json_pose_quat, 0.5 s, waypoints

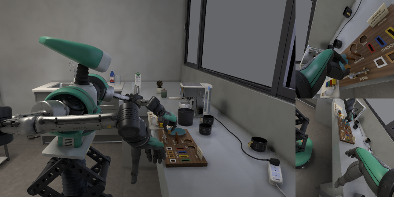R 330 -423 1042, 0 0 -100, 51 86 0, 96, tips 15 -12 123, 21 106 124, 4 106 125, -13 107 122, -28 104 102. L 500 82 939, 0 35 -94, -98 -17 -7, 4, tips 15 -33 124, 16 -60 125, 7 -44 65, -10 -42 57, -22 -42 52. Base. Camera 306 -933 1395, 6 97 -25, 100 -6 1
{"right": {"position": [0.330, -0.423, 1.042], "rotation": [0.001, -0.262, -0.965, 0.001], "gripper": 0.096, "thumb": [0.015, -0.012, 0.123], "index": [0.021, 0.106, 0.124], "middle": [0.004, 0.106, 0.125], "ring": [-0.013, 0.107, 0.122], "little": [-0.028, 0.104, 0.102]}, "left": {"position": [0.500, 0.082, 0.939], "rotation": [0.137, -0.755, 0.631, 0.111], "gripper": 0.004, "thumb": [0.015, -0.033, 0.124], "index": [0.016, -0.060, 0.125], "middle": [0.007, -0.044, 0.065], "ring": [-0.010, -0.042, 0.057], "little": [-0.022, -0.042, 0.052]}, "base": [0.000, 0.000, 0.000]}

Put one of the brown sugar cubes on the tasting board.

{"right": {"position": [0.329, -0.423, 1.042], "rotation": [-0.001, -0.261, -0.965, 0.002]}, "left": {"position": [0.489, -0.031, 0.945], "rotation": [0.129, -0.701, 0.691, 0.117], "gripper": 0.000, "thumb": [0.016, -0.040, 0.122], "index": [0.017, -0.055, 0.124], "ring": [-0.010, -0.040, 0.059], "little": [-0.021, -0.041, 0.052]}, "base": [-0.001, 0.001, -0.001]}
